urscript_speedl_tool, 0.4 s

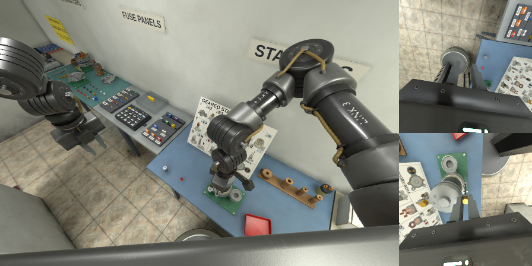R 80 568 207, 0 100 -1, -46 -1 -89, 12. L -342 423 274, 0 100 0, 65 0 76, 26. Base. Camera 780, 0 78 63, 100 0 0

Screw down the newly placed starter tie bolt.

speedl(in_tool([0.000, 0.001, 0.000, 0.01, 0.01, 1.58]), a=5) # right
rq_move(255) # right
speedl(in_tool([0.000, 0.000, 0.000, 0.00, 0.00, 0.00]), a=5) # left
rq_move(196) # left
set_base([0.000, 0.000, 0.000])
